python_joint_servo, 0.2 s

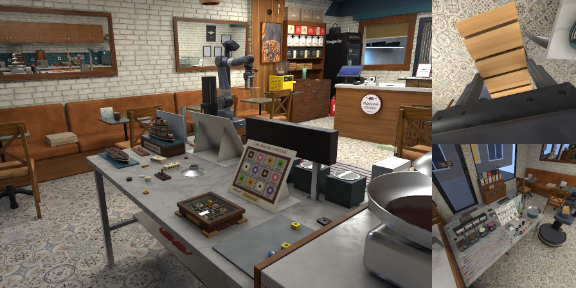R joints 0 -2 85 0 96 -16, 358 1 347, 0 0 -100, 27 -96 0, 80. Torso joints 445. Base. Camera 2129 -1904 561, -73 63 -26, 66 75 -3
arm.servo_j([0.000, -0.027, 1.488, -0.001, 1.678, -0.275])
arm.gripper.move(0.080)
torso.move(0.445)
base.move(0.000, 0.000, 0.000)

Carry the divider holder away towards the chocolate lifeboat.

arm.servo_j([0.000, -0.027, 1.487, -0.001, 1.679, -0.275])
arm.gripper.move(0.070)
base.move(0.041, 0.041, -0.084)
